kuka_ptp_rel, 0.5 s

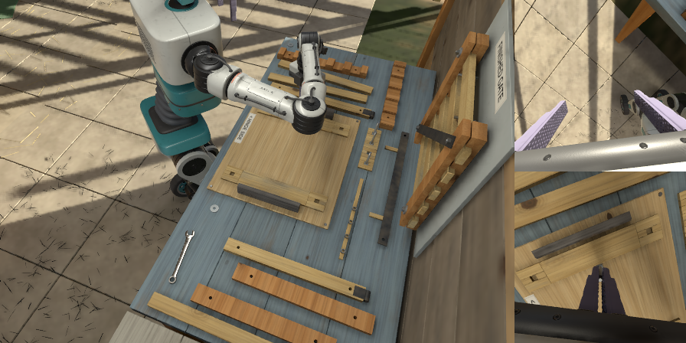R joints 85 60 -84 122 86 -98 50, 381 -276 93, 0 -11 -99, 19 -98 11, 6. L joints 83 80 -75 115 92 -98 35, 380 389 128, 0 0 -100, 0 -100 0, 128. Torso joints 365. Base. Camera -219 -1039 1023, 27 52 -81, 88 -47 0

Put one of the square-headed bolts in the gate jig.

R: PTP_REL {A1 1.00, A2 -17.90, A3 -2.81, A4 7.90, A5 2.58, A6 -2.85, A7 26.56}
R: GRIP(0.0)
L: PTP_REL {A1 -0.01, A2 0.03, A3 0.00, A4 0.05, A5 0.00, A6 0.02, A7 0.01}
